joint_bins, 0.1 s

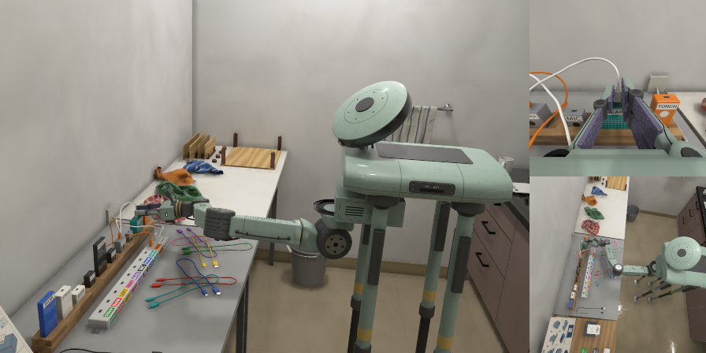R joints -14 97 105 88 -12 -71 77, 962 -273 946, 99 -1 -15, -1 -100 0, 11. Torso joints 616. Base. Camera 281 1556 1734, 10 -94 -31, -99 -12 4

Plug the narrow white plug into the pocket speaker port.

128 128 128 128 129 128 128 54 128 128 128 128
